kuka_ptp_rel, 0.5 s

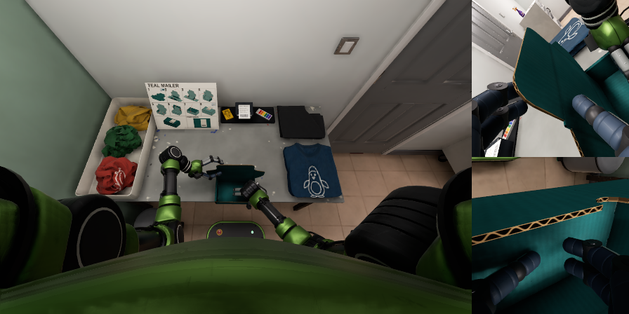R joints -37 -13 83 -16 -69 -44, 337 -18 27, 19 48 -86, -6 87 48, 23, tips 0 -19 145, 12 21 147, -12 21 146. L joints 11 -4 86 38 -107 -67, 415 81 208, 16 -95 -26, -61 12 -79, 45, tips 0 31 145, 12 -30 147, -12 -30 147. Torso joints 838. Base. Head 0 65. Camera 91 1 1022, 43 0 -90, 0 -100 0

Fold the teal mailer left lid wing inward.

R: PTP_REL {A1 0.02, A2 0.05, A3 -0.05, A4 0.01, A5 -0.01, A6 -0.03}
R: GRIP(40.2)
R: SET_thumb({thumb_x 0.0, thumb_y -3.6, thumb_z -0.6})
L: PTP_REL {A1 4.93, A2 -4.79, A3 -0.64, A4 6.67, A5 18.08, A6 -32.20}
L: GRIP(44.8)
